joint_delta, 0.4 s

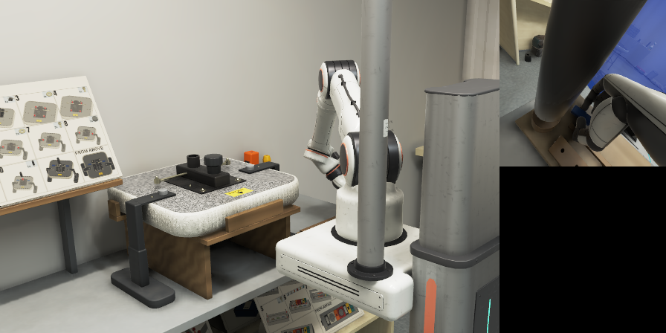R joints 38 62 76 -62 78 127, 442 -492 14, 0 -13 -99, -94 -34 4, 8, tips 24 44 154, 25 85 157, 9 62 97, -14 57 86, -30 57 78. Torso joints 542. Base. Camera -692 1026 748, 72 -64 -27, -67 -74 -3

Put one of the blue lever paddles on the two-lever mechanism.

R501492518498494507492t500503500i500497499m500500499r499501499l500500499 B500500500
